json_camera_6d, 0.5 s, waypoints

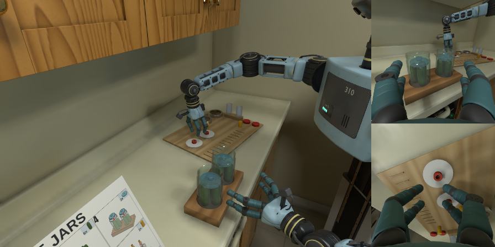R 60 32 1091, 19 84 51, -49 -37 79, 35, tips 18 -26 131, 19 26 131, -19 26 131, -19 -25 131. L 184 194 672, -54 -37 76, 84 -27 46, 112, tips 19 66 131, 19 -66 131, -19 -66 131, -19 66 131. Base. Camera 622, -3 -89 -46
{"right": {"position": [0.060, 0.032, 1.091], "rotation": [-0.853, 0.396, -0.340, -0.488, -0.375, 0.788], "gripper": 0.035, "thumb": [0.018, -0.026, 0.131], "index": [0.019, 0.026, 0.131], "middle": [-0.019, 0.026, 0.131], "ring": [-0.019, -0.025, 0.131]}, "left": {"position": [0.184, 0.194, 0.672], "rotation": [-0.035, -0.889, -0.456, 0.844, -0.271, 0.463], "gripper": 0.112, "thumb": [0.019, 0.066, 0.131], "index": [0.019, -0.066, 0.131], "middle": [-0.019, -0.066, 0.131], "ring": [-0.019, 0.066, 0.131]}, "base": [0.000, 0.000, 0.000]}

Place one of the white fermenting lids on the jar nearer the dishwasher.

{"right": {"position": [0.056, 0.075, 1.126], "rotation": [-0.853, 0.381, -0.358, -0.497, -0.381, 0.779], "gripper": 0.036, "thumb": [0.018, -0.026, 0.131], "index": [0.019, 0.026, 0.131], "middle": [-0.019, 0.026, 0.131], "ring": [-0.019, -0.026, 0.131]}, "left": {"position": [0.183, 0.194, 0.672], "rotation": [-0.036, -0.889, -0.457, 0.844, -0.272, 0.463], "gripper": 0.112, "thumb": [0.019, 0.066, 0.131], "index": [0.019, -0.066, 0.131], "middle": [-0.019, -0.066, 0.131], "ring": [-0.019, 0.066, 0.131]}, "base": [0.000, 0.000, 0.000]}
